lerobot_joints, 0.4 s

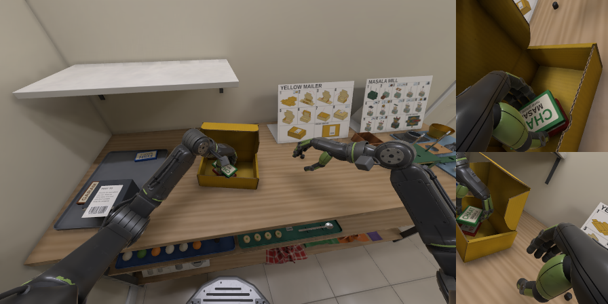R joints 18 53 0 112 83 -65 -6, 476 -263 150, 16 39 -91, 81 47 34, 42, tips 15 18 124, 22 75 125, 4 76 125, -12 75 122, -27 78 109. L joints 44 12 -38 96 39 -82 2, 527 5 62, 3 -3 -100, -71 70 -4, 51, tips 15 -11 125, 21 -77 125, 4 -78 125, -12 -77 122, -28 -74 109. Torso joints 368. Base. Head 0 43. Camera 105 -2 541, 73 0 -68, 0 -100 0
{"right_j1.pos": 18.3, "right_j2.pos": 52.7, "right_j3.pos": -0.1, "right_j4.pos": 112.1, "right_j5.pos": 83.2, "right_j6.pos": -65.4, "right_j7.pos": -5.7, "right_grip.pos": 44, "right_thumb_x.pos": 15.2, "right_thumb_y.pos": 18.1, "right_thumb_z.pos": 124.2, "right_index_x.pos": 21.6, "right_index_y.pos": 75.2, "right_index_z.pos": 125.2, "right_middle_x.pos": 4.0, "right_middle_y.pos": 75.6, "right_middle_z.pos": 125.1, "right_ring_x.pos": -12.3, "right_ring_y.pos": 75.4, "right_ring_z.pos": 121.8, "right_little_x.pos": -27.4, "right_little_y.pos": 77.9, "right_little_z.pos": 109.3, "left_j1.pos": 44.4, "left_j2.pos": 12.3, "left_j3.pos": -38.1, "left_j4.pos": 95.7, "left_j5.pos": 38.9, "left_j6.pos": -82.3, "left_j7.pos": 2.2, "left_grip.pos": 53, "left_thumb_x.pos": 14.8, "left_thumb_y.pos": -11.2, "left_thumb_z.pos": 124.6, "left_index_x.pos": 21.1, "left_index_y.pos": -76.6, "left_index_z.pos": 125.3, "left_middle_x.pos": 3.7, "left_middle_y.pos": -77.5, "left_middle_z.pos": 125.1, "left_ring_x.pos": -12.2, "left_ring_y.pos": -76.8, "left_ring_z.pos": 121.6, "left_little_x.pos": -27.7, "left_little_y.pos": -73.8, "left_little_z.pos": 109.2, "t1.pos": 367.5, "forward.pos": 0.0, "left.pos": 0.0, "turn_left.pos": 0.0, "pan.pos": 0.1, "tilt.pos": 43.0}

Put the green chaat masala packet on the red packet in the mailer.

{"right_j1.pos": 18.3, "right_j2.pos": 52.7, "right_j3.pos": 0.0, "right_j4.pos": 112.0, "right_j5.pos": 83.3, "right_j6.pos": -65.4, "right_j7.pos": -5.7, "right_grip.pos": 44, "right_thumb_x.pos": 14.9, "right_thumb_y.pos": 18.6, "right_thumb_z.pos": 123.9, "right_index_x.pos": 21.5, "right_index_y.pos": 75.3, "right_index_z.pos": 125.2, "right_middle_x.pos": 4.0, "right_middle_y.pos": 75.8, "right_middle_z.pos": 125.1, "right_ring_x.pos": -12.3, "right_ring_y.pos": 75.5, "right_ring_z.pos": 121.8, "right_little_x.pos": -28.2, "right_little_y.pos": 77.8, "right_little_z.pos": 109.2, "left_j1.pos": 42.9, "left_j2.pos": 11.9, "left_j3.pos": -39.0, "left_j4.pos": 92.7, "left_j5.pos": 38.1, "left_j6.pos": -80.1, "left_j7.pos": 1.4, "left_grip.pos": 37, "left_thumb_x.pos": 15.8, "left_thumb_y.pos": -25.2, "left_thumb_z.pos": 122.6, "left_index_x.pos": 21.1, "left_index_y.pos": -68.6, "left_index_z.pos": 124.3, "left_middle_x.pos": 3.8, "left_middle_y.pos": -75.4, "left_middle_z.pos": 124.8, "left_ring_x.pos": -13.2, "left_ring_y.pos": -74.8, "left_ring_z.pos": 121.6, "left_little_x.pos": -27.7, "left_little_y.pos": -73.9, "left_little_z.pos": 109.2, "t1.pos": 367.5, "forward.pos": -0.1, "left.pos": -0.1, "turn_left.pos": 0.0, "pan.pos": 0.1, "tilt.pos": 43.0}
